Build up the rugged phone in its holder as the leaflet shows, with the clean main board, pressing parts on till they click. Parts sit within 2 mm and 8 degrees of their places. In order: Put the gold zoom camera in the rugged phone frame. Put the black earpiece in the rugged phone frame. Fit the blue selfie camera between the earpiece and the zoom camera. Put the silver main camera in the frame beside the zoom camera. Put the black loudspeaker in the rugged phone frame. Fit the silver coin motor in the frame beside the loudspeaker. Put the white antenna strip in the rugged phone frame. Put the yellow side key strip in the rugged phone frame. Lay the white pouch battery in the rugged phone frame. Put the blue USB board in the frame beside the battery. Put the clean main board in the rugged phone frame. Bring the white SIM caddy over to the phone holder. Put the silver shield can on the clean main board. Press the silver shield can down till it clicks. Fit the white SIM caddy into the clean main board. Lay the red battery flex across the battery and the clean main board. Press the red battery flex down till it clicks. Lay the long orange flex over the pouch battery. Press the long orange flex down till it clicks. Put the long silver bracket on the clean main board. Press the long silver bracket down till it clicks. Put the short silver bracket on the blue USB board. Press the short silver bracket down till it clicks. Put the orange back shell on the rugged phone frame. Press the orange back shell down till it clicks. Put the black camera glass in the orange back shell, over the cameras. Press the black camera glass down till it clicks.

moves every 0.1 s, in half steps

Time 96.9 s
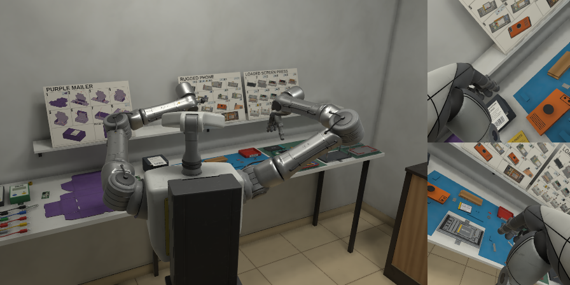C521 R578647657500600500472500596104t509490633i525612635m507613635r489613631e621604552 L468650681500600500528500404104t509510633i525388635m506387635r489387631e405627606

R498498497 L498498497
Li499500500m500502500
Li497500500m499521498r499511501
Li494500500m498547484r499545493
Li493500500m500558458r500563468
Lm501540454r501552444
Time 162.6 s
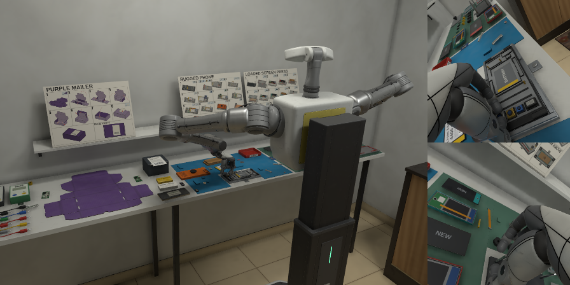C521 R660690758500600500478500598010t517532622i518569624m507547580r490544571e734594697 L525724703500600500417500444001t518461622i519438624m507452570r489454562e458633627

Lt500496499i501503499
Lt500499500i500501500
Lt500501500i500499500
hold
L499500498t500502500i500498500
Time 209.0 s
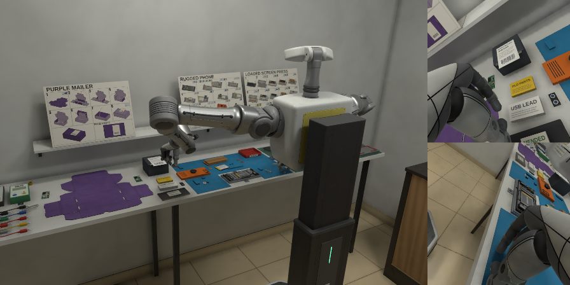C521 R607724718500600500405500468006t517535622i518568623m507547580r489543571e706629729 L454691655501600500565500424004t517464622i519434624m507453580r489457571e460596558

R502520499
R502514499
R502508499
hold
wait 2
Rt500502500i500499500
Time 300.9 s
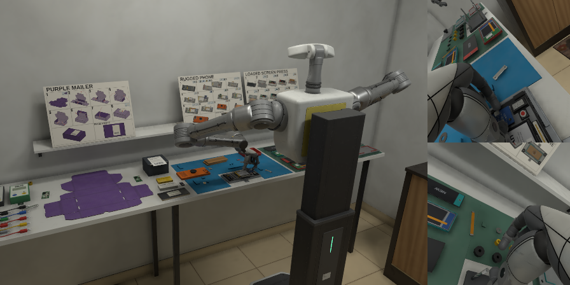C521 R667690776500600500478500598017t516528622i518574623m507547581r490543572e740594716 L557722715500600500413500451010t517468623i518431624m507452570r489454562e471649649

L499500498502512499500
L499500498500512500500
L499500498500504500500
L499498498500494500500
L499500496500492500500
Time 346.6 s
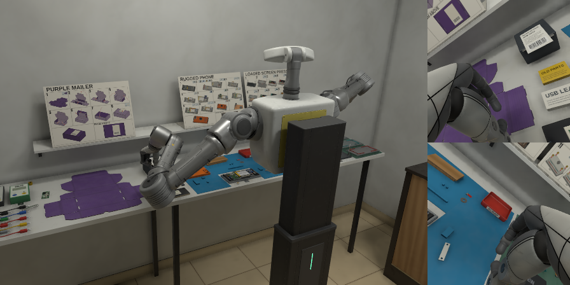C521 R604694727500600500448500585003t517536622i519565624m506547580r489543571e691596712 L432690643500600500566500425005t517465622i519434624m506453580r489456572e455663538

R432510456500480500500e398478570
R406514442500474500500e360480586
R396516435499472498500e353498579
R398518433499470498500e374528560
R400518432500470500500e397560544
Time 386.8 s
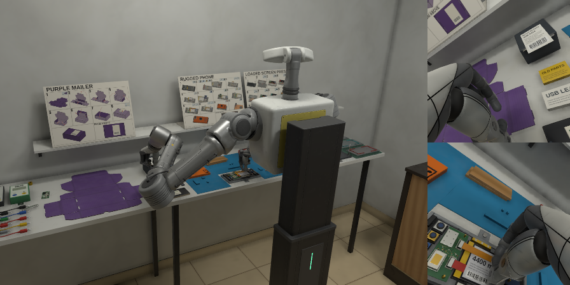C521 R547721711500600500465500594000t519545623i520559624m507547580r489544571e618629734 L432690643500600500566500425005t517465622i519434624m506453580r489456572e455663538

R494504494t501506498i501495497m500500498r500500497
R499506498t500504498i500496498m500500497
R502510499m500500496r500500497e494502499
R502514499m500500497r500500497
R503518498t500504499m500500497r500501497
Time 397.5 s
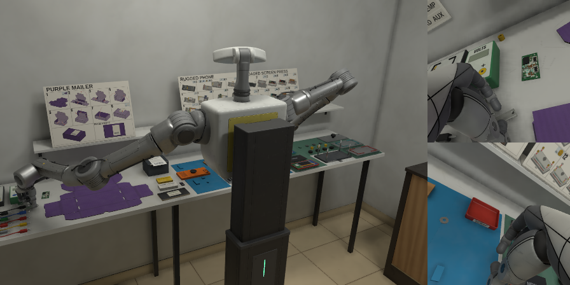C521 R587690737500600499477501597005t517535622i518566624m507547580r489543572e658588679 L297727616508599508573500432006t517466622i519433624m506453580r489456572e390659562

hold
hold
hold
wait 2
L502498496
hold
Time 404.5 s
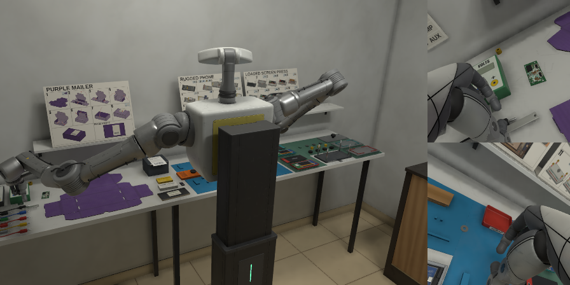C521 R573690730500600499477501597005t517535622i518566624m507547580r489543572e644588672 L292716612509599507556501417006t517465622i519433623m507453580r489456571e376656547

hold
L502498499
L503498498
L509504503
L517510508500498500500
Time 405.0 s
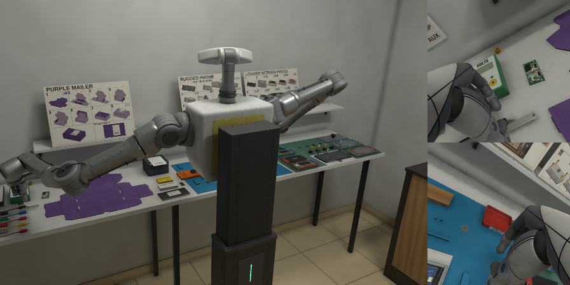C521 R573690730500600499477501597005t517535622i518566624m507547580r489543572e644588672 L293717613509599506556500417006t517465622i519433623m507453580r489456571e377656546

L521518510
L522524512
L518528509
L513530506
L507526500500498500500
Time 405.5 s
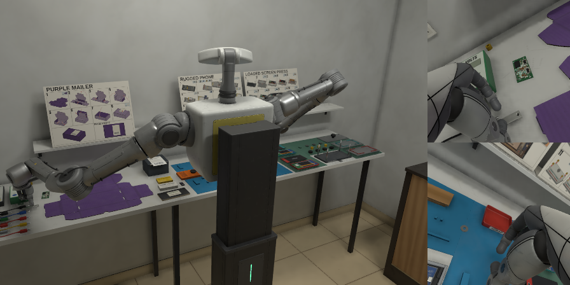C521 R573690730500600499477501597005t517535622i518566624m507547580r489543572e644588672 L297724616509599506557500418006t517465622i519433623m507453580r489456571e379660546

L504522499
L502514499
L502508499
L502504499
hold
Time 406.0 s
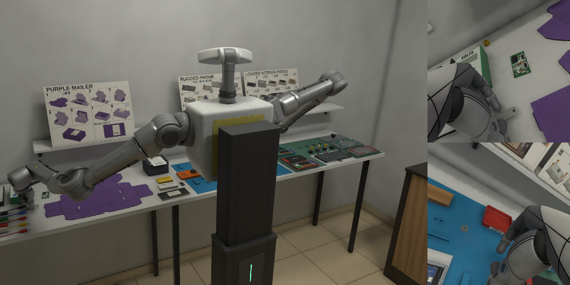C521 R573690730500600499477501597005t517535622i518566624m507547580r489543572e644588672 L297728616509599506557500418006t517465622i519433623m507453580r489456571e380662548

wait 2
Lt501498500i500503500
Lt501496500i500504500
Li500504500
Lt500496500i500505500
Lt500496500i500505500
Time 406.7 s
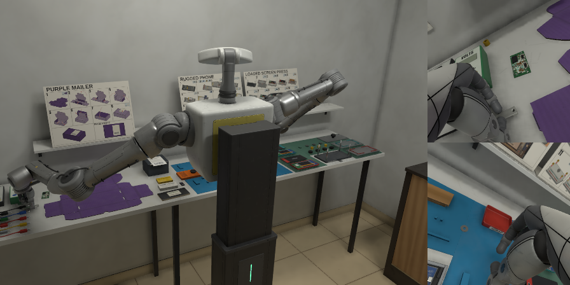C521 R573690730500600499477501597005t517535622i518566624m507547580r489543572e644588672 L297728616509599506557500418000t518461622i519438624m507453580r489456571e380662548

Li501505500
Lt500499500i500501499
Lt500497499i501504498m500500498r500500498
Lt500496498m500500496r500500497
Lt501495498i501505498r500500497
Lm500500497r500500497
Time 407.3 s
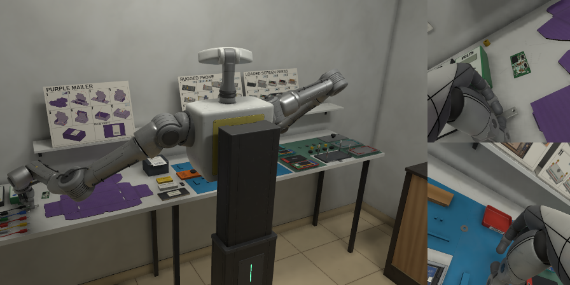C521 R573690730500600499477501597005t517535622i518566624m507547580r489543572e644588672 L297727616509599506557500418000t518461622i520440623m507453576r489456568e380662548

Lm500500497r500500497
Lm500500497r500500497
L502498499m500500497r500500497
L502496499
L503492498m500499497r500499498
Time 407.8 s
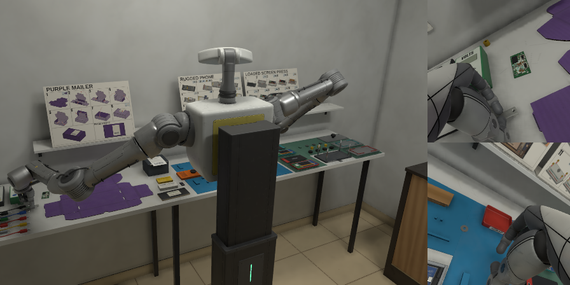C521 R573690730500600499477501597005t517535622i518566624m507547580r489543572e644588672 L297727616509599506557500418000t518460622i519440624m507453572r489456564e380662548

L503490498
L506486498
L507482500i500504498r500499499
L508480502
L511480502
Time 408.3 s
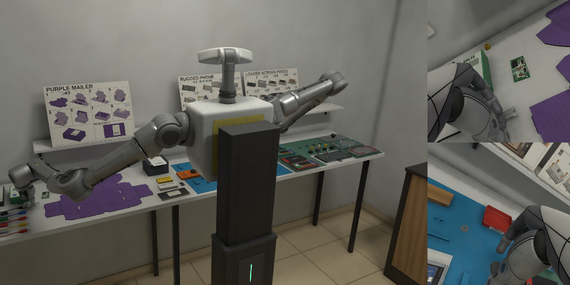C521 R573690730500600499477501597005t517535622i518566624m507547580r489543572e644588672 L298724616509599506557500418000t518460622i519440623m507452570r489455562e380661545

L511484502
L509486503
L507490503
hold
hold
hold
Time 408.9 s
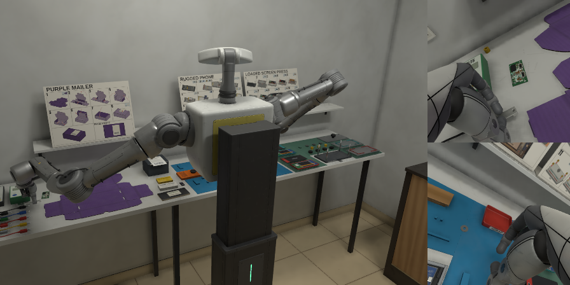C521 R573690730500600499477501597005t517535622i518566624m507547580r489543572e644588672 L300722617509599506557500418000t518460622i519440623m507452570r489454562e380661543

L506480501502502499500
L517464503500504500500
L546466515500510500500
L577478526500516500500
L601484536500520500500
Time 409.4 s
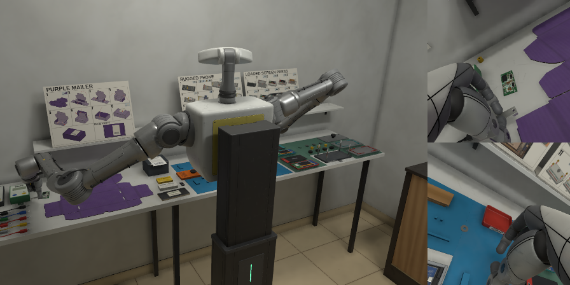C521 R573690730500600499477501597005t517535622i518566624m507547580r489543572e644588672 L309716620509599506552500414000t518460622i519440623m507452570r489454562e381660537

L614486542500522500500
L618490544501524497500
L620494543501524497500
L620494543501526497500
L620494543501526497500
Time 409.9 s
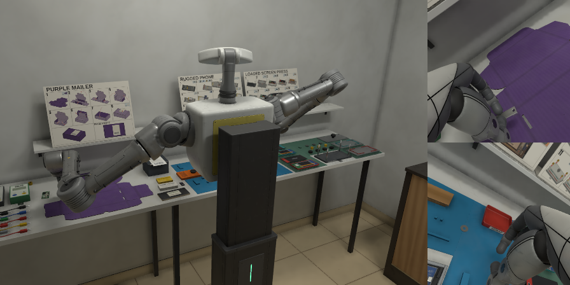C521 R573690730500600499477501597005t517535622i518566624m507547580r489543572e644588672 L336714630510599503535500406000t518460622i519440623m507452570r489454562e386663530

L618494544501524497500
L620496543501524497500
L618496544502526499500
L618496544502526499500
L619496545501524497500
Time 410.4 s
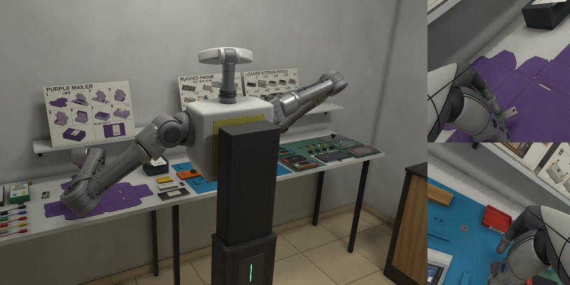C521 R573690730500600499477501597005t517535622i518566624m507547580r489543572e644588672 L370713643510599501511500401000t518460622i519440623m507452570r489454562e388668532

L618496544501524497500
L618496544502524499500
L619496541500524500500
L617496542501524497500
L617496542501524497500e513536563
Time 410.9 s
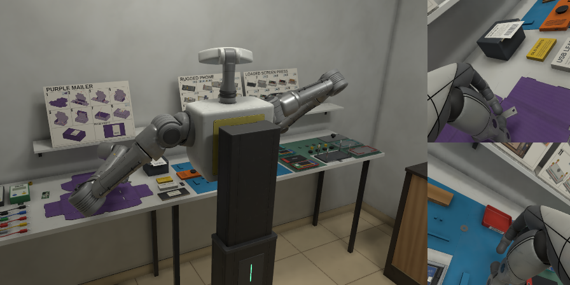C521 R573690730500600499477501597005t517535622i518566624m507547580r489543572e644588672 L401712654511599499490500401000t518460622i519440624m507452570r489454562e390675543

L617496542501524497500e518538570
L617496542500524500500e520536573
L617496542500524500500e523532578
L617498542502524499500e526530582
L614498542501524497500e529528584
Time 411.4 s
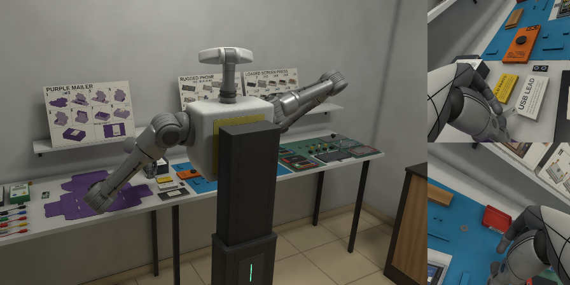C521 R573690730500600499477501597005t517535622i518566624m507547580r489543572e644588672 L429712665510599496470499404000t518460622i519440624m507452570r489454562e396685563

L614496542501524497500
L614496542502524499500
L616498540500524500500
L617496542502524499500t501495498i500503499
L616496540502524499500
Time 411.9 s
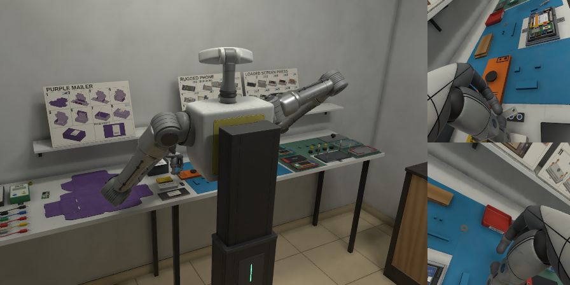C521 R574690730500600499477501597005t517535622i518566624m507547580r489543572e644588672 L462711678509599494448499414000t518460622i519440624m507452570r489454562e406690586

L616496540502524499500
L616498540502524499500t500496499i501505497e562504589
L616498540501524497500e568500587
L616498540501524497500
L616496540502524499500e559478588
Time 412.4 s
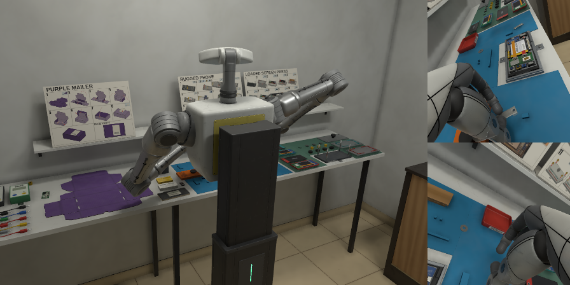C521 R574690730500600499477501597005t517535622i518566624m507547580r489543572e644588672 L493711689508599491430499428000t518460622i519440624m507452570r489454562e422690610

L616496540502522499500e548460593
L614498542502522499500
L611498541502522499500
L604498537502520496500
L589496532502518496500
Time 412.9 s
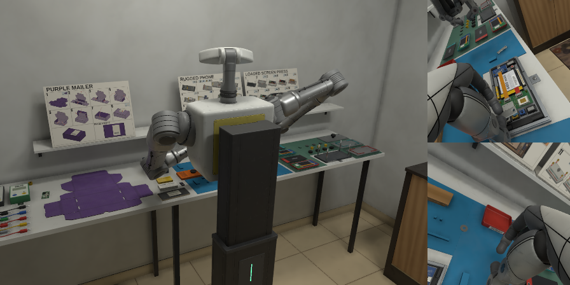C521 R574691730500600499477501597005t517535622i518566624m507547580r489543572e644588672 L523711700506599490417499444000t518460622i519440624m507452570r489454562e439680632

L567498525503514498500
L546498515502508499500e532474534
L522498507502504499500e512480521
hold
hold
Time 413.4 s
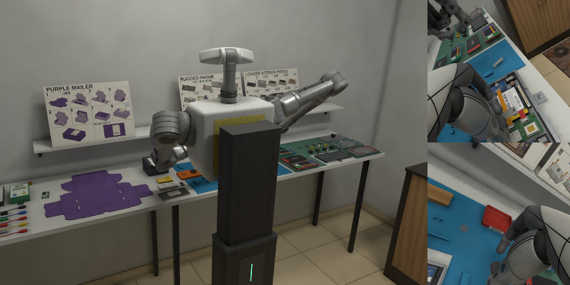C521 R574690730500600499477501597005t517535622i518566624m507547580r489543572e644588672 L534712704505599490413499451000t518460622i519440624m507452570r489454562e446675639

hold
hold
hold
hold
L496500498
hold
